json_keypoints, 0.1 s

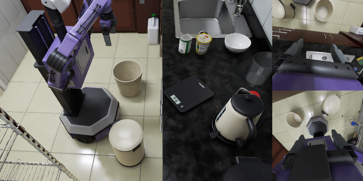R 354 -55 1033, 0 0 -100, 0 -100 0, 94. L 482 335 1047, 0 0 -100, 0 100 0, 94. Camera 660 -913 1707, -14 60 -79, 99 14 -7
{"right": {"points": [354.3, -55.3, 1152.8, 354.2, 1.7, 1032.8, 354.3, -112.3, 1032.8]}, "left": {"points": [482.0, 334.8, 1167.2, 482.0, 391.9, 1047.3, 482.0, 277.9, 1047.2]}}

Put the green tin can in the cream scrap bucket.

{"right": {"points": [354.1, -55.7, 1151.2, 354.0, 1.3, 1031.1, 354.1, -112.7, 1031.2]}, "left": {"points": [483.8, 333.6, 1165.6, 484.5, 390.4, 1045.5, 483.9, 276.4, 1045.7]}}
